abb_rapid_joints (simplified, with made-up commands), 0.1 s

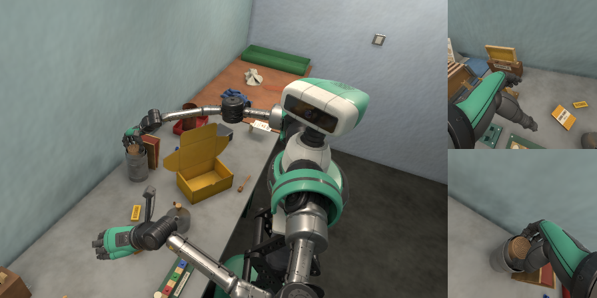R joints 82 19 -87 45 -123 55 -130, 714 -177 189, 3 3 -100, 97 -24 2, 52, tips 15 14 124, 21 81 125, 4 81 125, -13 75 121, -28 77 109. L joints 35 88 -27 110 82 -52 58, 505 360 338, 20 -47 -86, -92 -40 1, 96, tips 15 12 123, 21 -105 124, 4 -106 125, -13 -107 122, -29 -105 102. Torso joints 376. Base. Camera 210 807 1085, 7 -77 -63, -98 -18 10
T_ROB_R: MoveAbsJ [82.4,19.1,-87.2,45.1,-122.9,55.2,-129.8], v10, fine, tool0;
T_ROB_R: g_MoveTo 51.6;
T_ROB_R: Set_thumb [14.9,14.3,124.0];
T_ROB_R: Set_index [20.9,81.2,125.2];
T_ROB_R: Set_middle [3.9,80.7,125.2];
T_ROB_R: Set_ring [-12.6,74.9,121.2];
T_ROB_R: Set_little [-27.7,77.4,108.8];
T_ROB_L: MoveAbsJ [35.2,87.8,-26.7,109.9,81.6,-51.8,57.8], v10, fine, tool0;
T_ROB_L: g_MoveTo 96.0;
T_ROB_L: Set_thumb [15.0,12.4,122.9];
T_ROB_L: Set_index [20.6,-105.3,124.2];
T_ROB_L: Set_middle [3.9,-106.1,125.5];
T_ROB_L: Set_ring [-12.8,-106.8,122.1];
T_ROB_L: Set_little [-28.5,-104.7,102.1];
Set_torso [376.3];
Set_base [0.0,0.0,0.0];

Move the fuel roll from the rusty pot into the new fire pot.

T_ROB_R: MoveAbsJ [82.2,18.9,-87.3,44.7,-122.8,55.1,-129.9], v20, fine, tool0;
T_ROB_R: g_MoveTo 36.7;
T_ROB_R: Set_thumb [15.3,20.1,123.7];
T_ROB_R: Set_index [20.8,77.8,124.9];
T_ROB_R: Set_middle [4.0,76.7,124.6];
T_ROB_R: Set_ring [-12.7,74.7,121.2];
T_ROB_R: Set_little [-27.6,77.6,108.8];
T_ROB_L: MoveAbsJ [35.3,87.6,-26.7,109.8,81.5,-51.9,57.8], v10, fine, tool0;
T_ROB_L: g_MoveTo 95.8;
T_ROB_L: Set_thumb [14.8,12.3,122.9];
T_ROB_L: Set_index [20.7,-105.0,123.8];
T_ROB_L: Set_middle [4.0,-106.2,125.5];
T_ROB_L: Set_ring [-12.7,-106.8,122.1];
T_ROB_L: Set_little [-28.1,-104.2,103.0];
Set_base [0.0,-0.1,0.0];
